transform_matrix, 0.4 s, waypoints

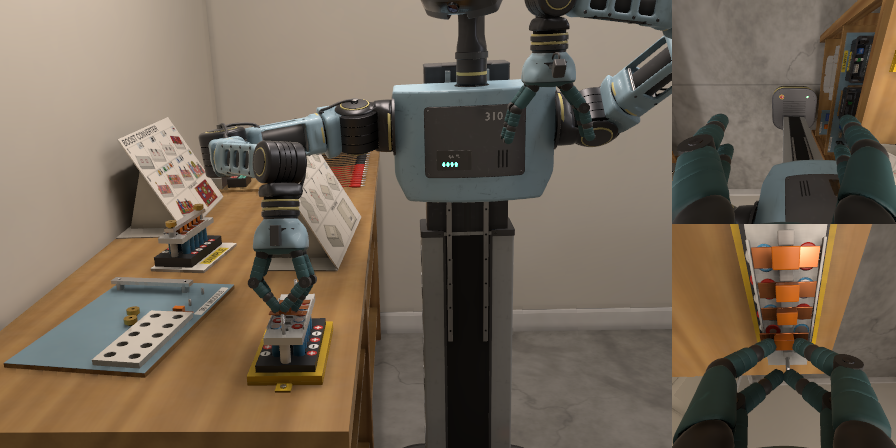R 516 -333 969, 29 0 -96, 1 100 0, 15, tips 19 -15 131, 19 16 131, -19 7 128, -19 -7 128. L 308 101 1187, 0 0 -100, 0 -100 0, 112, tips 19 66 131, 19 -66 131, -19 -66 131, -19 66 131. Base. Camera 1532 -133 1390, -96 -10 -28, -9 99 -5
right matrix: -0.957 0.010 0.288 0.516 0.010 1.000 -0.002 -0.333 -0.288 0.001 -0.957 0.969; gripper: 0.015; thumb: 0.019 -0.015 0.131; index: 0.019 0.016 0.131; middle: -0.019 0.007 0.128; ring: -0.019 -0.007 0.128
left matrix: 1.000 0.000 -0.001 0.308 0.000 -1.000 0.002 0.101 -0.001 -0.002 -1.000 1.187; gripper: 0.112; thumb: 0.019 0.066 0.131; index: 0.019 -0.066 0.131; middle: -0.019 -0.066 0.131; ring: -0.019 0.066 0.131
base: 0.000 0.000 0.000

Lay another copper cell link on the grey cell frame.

right matrix: -0.957 0.009 0.290 0.516 0.009 1.000 -0.001 -0.330 -0.290 0.001 -0.957 0.966; gripper: 0.000; thumb: 0.019 -0.008 0.128; index: 0.019 0.005 0.127; middle: -0.019 0.006 0.127; ring: -0.019 -0.007 0.127
left matrix: 1.000 0.000 -0.003 0.308 0.000 -1.000 0.002 0.101 -0.003 -0.002 -1.000 1.187
